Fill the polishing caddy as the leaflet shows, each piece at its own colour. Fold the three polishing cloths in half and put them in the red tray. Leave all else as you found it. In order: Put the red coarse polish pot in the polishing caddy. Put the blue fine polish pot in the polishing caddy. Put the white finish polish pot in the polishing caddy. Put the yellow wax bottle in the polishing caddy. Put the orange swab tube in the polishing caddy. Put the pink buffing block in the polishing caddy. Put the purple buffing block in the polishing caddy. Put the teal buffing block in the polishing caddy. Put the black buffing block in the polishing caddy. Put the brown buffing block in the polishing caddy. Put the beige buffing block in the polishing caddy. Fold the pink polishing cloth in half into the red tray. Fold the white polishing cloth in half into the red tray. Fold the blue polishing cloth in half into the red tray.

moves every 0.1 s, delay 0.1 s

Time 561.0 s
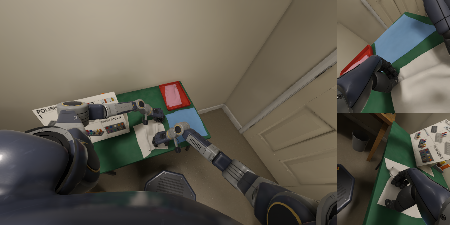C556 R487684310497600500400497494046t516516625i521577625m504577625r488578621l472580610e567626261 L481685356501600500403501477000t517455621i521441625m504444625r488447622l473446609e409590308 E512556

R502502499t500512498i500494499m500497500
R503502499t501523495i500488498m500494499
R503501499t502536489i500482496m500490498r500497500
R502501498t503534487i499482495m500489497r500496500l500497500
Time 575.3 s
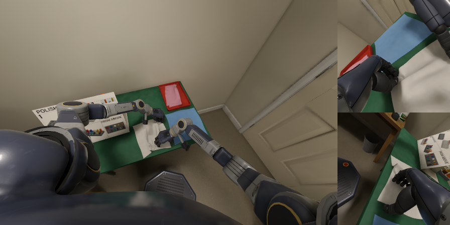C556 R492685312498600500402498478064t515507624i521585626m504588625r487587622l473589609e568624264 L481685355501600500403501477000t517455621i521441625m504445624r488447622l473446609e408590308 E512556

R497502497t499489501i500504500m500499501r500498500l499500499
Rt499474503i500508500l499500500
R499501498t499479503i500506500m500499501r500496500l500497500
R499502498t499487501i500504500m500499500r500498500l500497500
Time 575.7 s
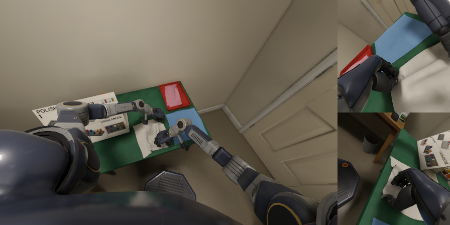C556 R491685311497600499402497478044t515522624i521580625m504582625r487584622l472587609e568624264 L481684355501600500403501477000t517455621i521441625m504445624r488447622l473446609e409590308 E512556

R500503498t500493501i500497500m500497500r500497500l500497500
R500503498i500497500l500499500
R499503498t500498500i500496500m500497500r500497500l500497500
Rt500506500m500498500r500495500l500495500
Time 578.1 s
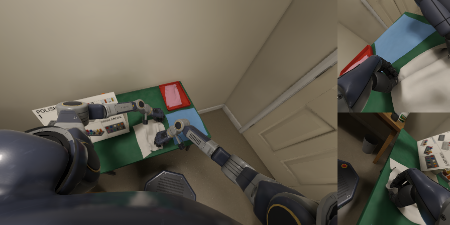C556 R488685310497600499402497478005t517543620i521561624m504564624r487563622l472565609e567624265 L481684355501600500403501477000t517455621i521441625m504445624r488447622l473446609e408590308 E512556

R499499499i500494498m500497499r500498500l500498500
R499500499
Rt500506498m500498500r500498500l500498500
Rm500498500
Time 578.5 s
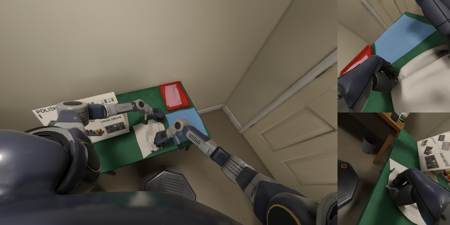C556 R487685310497600499402497478000t517546620i521560624m504561624r487560622l472562609e566624265 L481684355501600500403501477000t517455621i521441625m504445624r488447622l473446609e408590308 E512556

Rt500507498i499493499l500498500
Ri499492498m500497499r500499500
Rt500507497r500498500
Rt500508496i500491497m500496499l500498500
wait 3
Rr500499500
hold
hold
R501499498 L501497499
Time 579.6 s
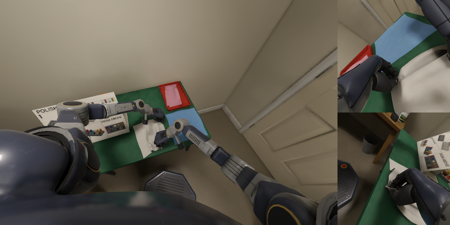C556 R487684310497600499402497478000t517546620i521560624m504559624r487557622l472559609e566624265 L481684355501600500403501477000t517455621i521441625m504445624r488447622l473446609e408590308 E512556

R501496498 L501495499
R502494498 L500494499
R502493499 L500493498
R502492499 L501491498
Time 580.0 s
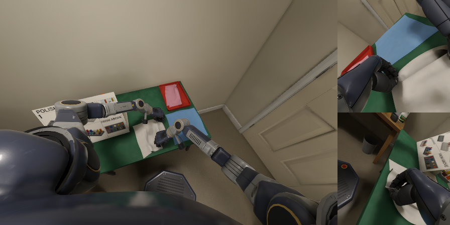C556 R488682310497600499402497478000t517546620i521560624m504559624r487557622l472559609e567624264 L481682355501600500403501477000t517455621i521441625m504445624r488447622l473446609e407588308 E512556

R502491499 L501491499
R502492498 L501492499
R502493498 L501492499
R501493498 L501493499
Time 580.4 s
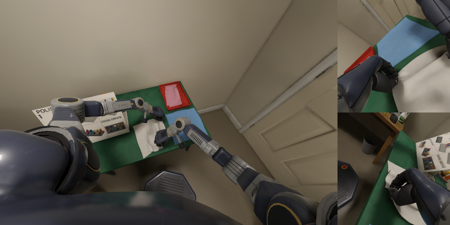C556 R488679310497600499402497478000t517546620i521560624m504559624r487557622l472559609e567624264 L481679355501600500403501477000t517455621i521441625m504445624r488447622l473446609e407586309 E512556

R501494498 L500494499
hold
R501499499
hold
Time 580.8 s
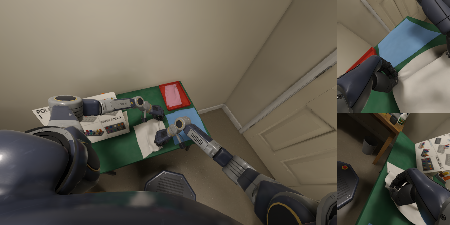C556 R489678310497600499402497478000t517546620i521560624m504559624r487557622l472559609e568624264 L481677355501600500403501477000t517455621i521441625m504445624r488447622l473446609e406584309 E512556

hold
R499494499 L499493498
R498488498 L497487498500499500500
R497485497500499499500 L496483498500498500500
R497484498 L496482497
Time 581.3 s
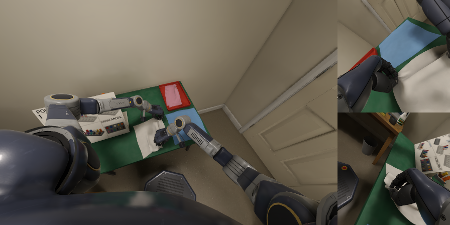C556 R488675309497600499402497478000t517546620i521560624m504559624r487557622l472559609e568624264 L480674355501600500403501476000t517455621i521441625m504445624r488447622l473446609e405582309 E512556

R497482498 L495481497500499501500
R497480498501500499500 L494479497500498501500
R497479497501499499500 L494477497500498500500
R498477497500499499500 L495475497500498500500
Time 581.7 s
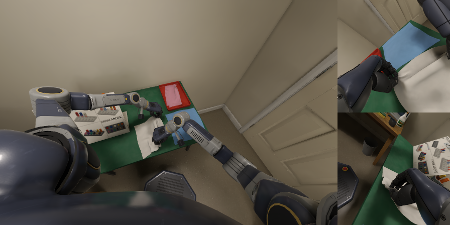C556 R486665309499600500403499477000t517546620i521560624m504559624r487557622l472559609e568622267 L477664354500600501404500473000t517455621i521441625m504445624r488447622l473446609e400571309 E512556

R499474498 L495472497500498500500
R500473499e503492513 L495470497499498500500
R500473499 L496470498499498500500
R501472499 L496470498e493482494
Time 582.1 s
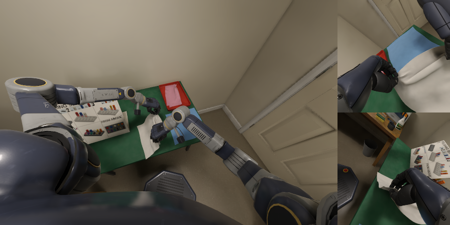C556 R486654309500600500403500476000t517546620i521560624m504559624r487557622l472559609e569619272 L475652353500600500405500470000t517455621i521441625m504445624r488447622l473446609e397561307 E512556

R501472499 L496469498500499500500
R500473499 L495470498
R500475499 L496472497500499500500
R501476500 L497473498
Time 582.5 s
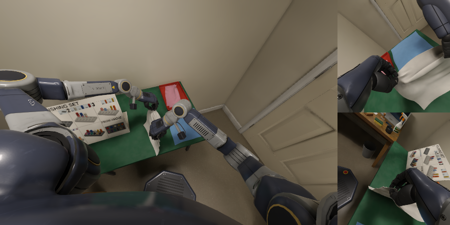C556 R486643309500600500403500476000t517546620i521560624m504559624r487557622l472559609e569616276 L473640353500600500405500469000t517455621i521441625m504445624r488447622l473446609e393553304 E512556

R501478499 L498475499500499500500
R501479499 L499477498
R500481499 L499479498500499500500
R500483499 L499481498
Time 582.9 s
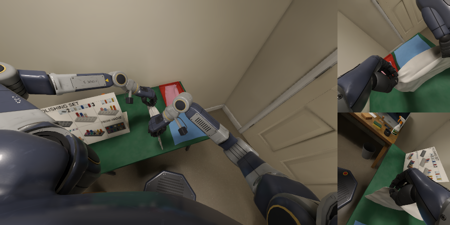C556 R486635309500600500403500477000t517546620i521560624m504559624r487557622l472559609e569614279 L472631353500600500405500468000t517455621i521441625m504445624r488447622l473446609e392547302 E512556

R501485499 L499483499500499500500
R501487499 L500485499
R501492499 L500491499
hold
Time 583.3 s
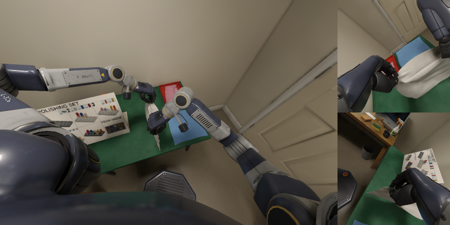C556 R486629309500600500403500476000t517546620i521560624m504559624r487557622l472559609e569612282 L471624353500600500406500467000t517455621i521441625m504445624r488447622l473446609e392542300 E512556

hold
hold
L501499498
hold
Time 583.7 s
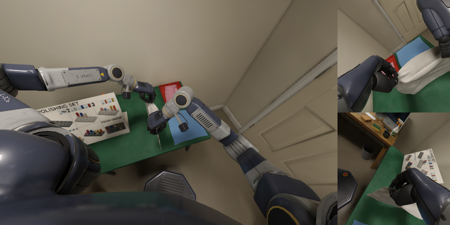C556 R486629309500600500403500476000t517546620i521560624m504559624r487557622l472559609e569611282 L471624352500600500406500467000t517455621i521441625m504445624r488447622l473446609e392542300 E512556

hold
hold
hold
hold
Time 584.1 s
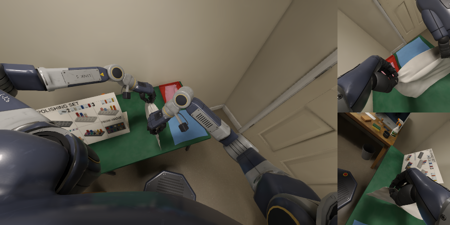C556 R486629309500600500403500476000t517546620i521560624m504559624r487557622l472559609e569611282 L471624352500600500406500467000t517455621i521441625m504445624r488447622l473446609e392542300 E512556

hold
hold
hold
hold
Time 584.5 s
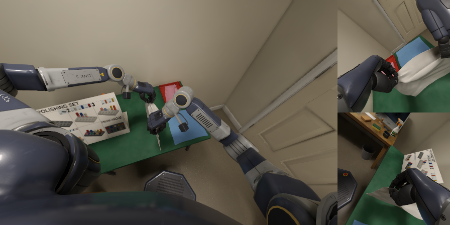C556 R486629309500600500403500476000t517546620i521560624m504559624r487557622l472559609e569611282 L471624352500600500406500467000t517455621i521441625m504445624r488447622l473446609e392542300 E512556

hold
hold
hold
hold
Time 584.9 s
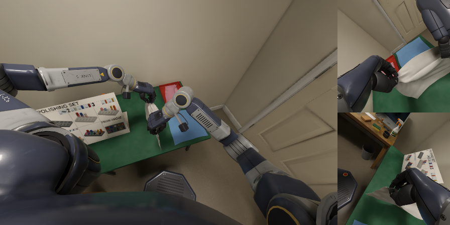C556 R486629309500600500403500476000t517546620i521560624m504559624r487557622l472559609e569611282 L471624352500600500406500467000t517455621i521441625m504445624r488447622l473446609e392542300 E512556

Le498509499
Le495520498
Le494522497
Le495520498
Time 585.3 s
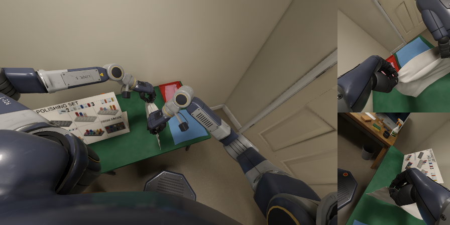C556 R486628309500600500403500476000t517546620i521560624m504559624r487557622l472559609e569611283 L471623352500600500406500467000t517455621i521441625m504445624r488447622l473446609e390547298 E512556

hold
hold
hold
R501499499
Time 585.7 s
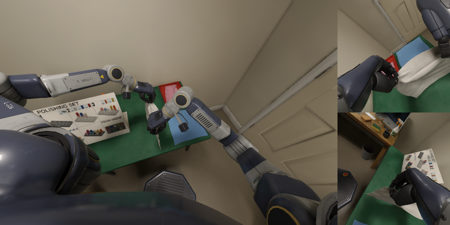C556 R486629309500600500403500476000t517546620i521560624m504559624r487557622l472559609e569611282 L471624352500600500406500467000t517455621i521441625m504445624r488447622l473446609e389551298 E512556

hold
B501500500
B505502500
B514505500
B524508500
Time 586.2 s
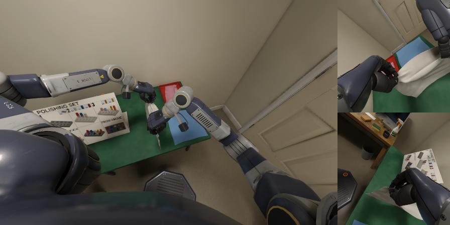C556 R486628310500600500403500476000t517546620i521560624m504559624r487557622l472559609e568611285 L471623353500600500406500467000t517455621i521441625m504445624r488447622l473446609e389551300 E512556

B532511499
B539513499
B545515499
B550517500
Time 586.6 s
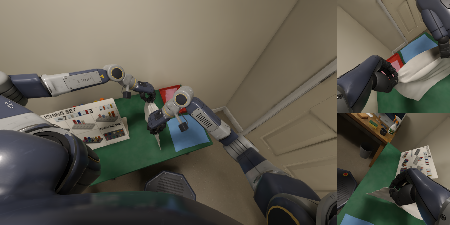C556 R486629310500600500403500476000t517546620i521560624m504559624r487557622l472559609e568611286 L471624353500600500406500467000t517455621i521441625m504445624r488447622l473446609e389551302 E512556

B552518500
B553518499
B552518499
B550517499
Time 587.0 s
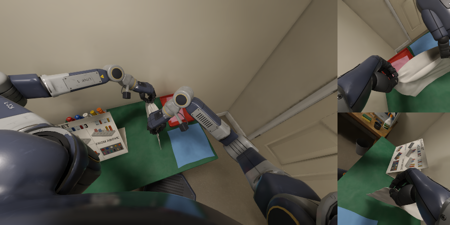C556 R486629309500600500403500476000t517546620i521560624m504559624r487557622l472559609e568611285 L471624353500600500406500467000t517455621i521441625m504445624r488447622l473446609e389551301 E512556

B546515500
B540514500
B533512499
B525508499
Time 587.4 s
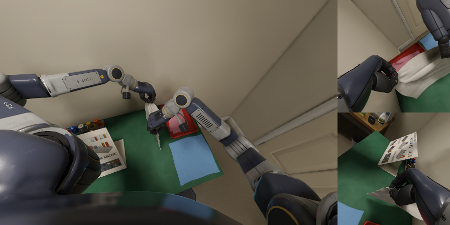C556 R486629308500600499403499476000t517546620i521560624m504559624r487557622l472559609e568611283 L471624352500600500406500467000t517455621i521441625m504445624r488447622l473446609e389550298 E512556

B516505500
hold
hold
hold
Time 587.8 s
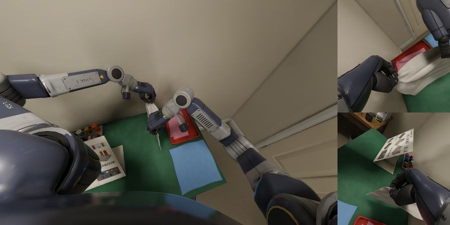C557 R486629308500600500403500476000t517546620i521560624m504559624r487557622l472559609e569611281 L471624351500600500406500467000t517455621i521441625m504445624r488447622l473446609e389550296 E512556

hold
hold
hold
hold
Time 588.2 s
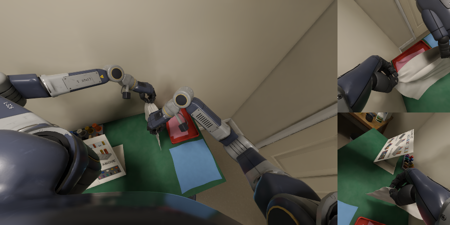C556 R486629309500600500403500476000t517546620i521560624m504559624r487557622l472559609e569611283 L471624353500600500406500467000t517455621i521441625m504445624r488447622l473446609e389551298 E512556

hold
hold
hold
hold
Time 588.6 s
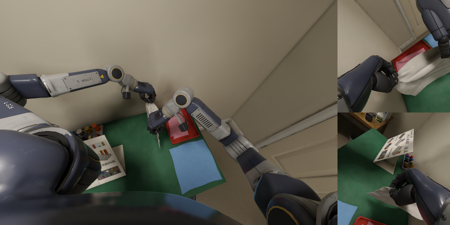C556 R486629309500600500403500476000t517546620i521560624m504559624r487557622l472559609e569611282 L471624352500600500406500467000t517455621i521441625m504445624r488447622l473446609e389551298 E512556

hold
hold
hold
hold
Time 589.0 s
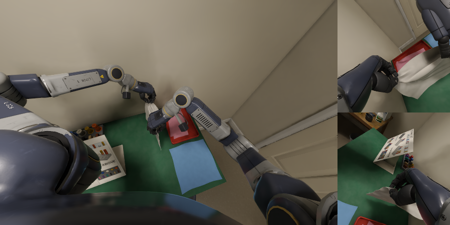C556 R486629309500600500403500476000t517546620i521560624m504559624r487557622l472559609e569611282 L471624352500600500406500467000t517455621i521441625m504445624r488447622l473446609e389551298 E512556

hold
hold
hold
hold
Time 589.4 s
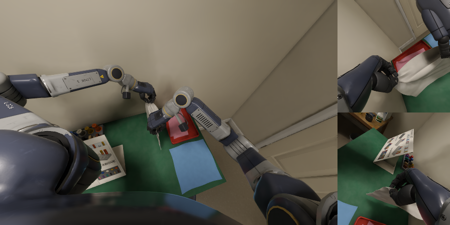C556 R486629309500600500403500476000t517546620i521560624m504559624r487557622l472559609e569611282 L471624352500600500406500467000t517455621i521441625m504445624r488447622l473446609e389551298 E512556

hold
hold
hold
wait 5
R506500503 L506499503
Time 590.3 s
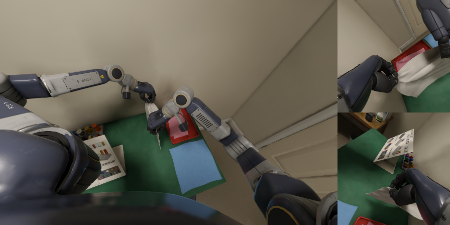C556 R486629309500600500403500476000t517546620i521560624m504559624r487557622l472559609e569611282 L471624352500600500406500467000t517455621i521441625m504445624r488447622l473446609e389551298 E512556

R510501507 L511498507501500501500
R513501510 L514498509502500501500
R514501510 L514498509
R515501510 L514498509502500500500
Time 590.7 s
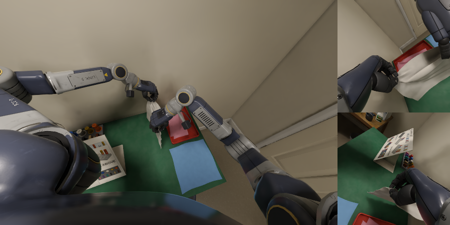C556 R490629313499600500403499476000t517546620i521560624m504559624r487557622l472559609e571611282 L475623356500600501406500467000t517455621i521441625m504445624r488447622l473446609e393550303 E512556

R516501510 L515497510502499501500
R517501511 L517497511502499501500
R519501513 L520498512502500501500
R521502513 L522498513503500501500
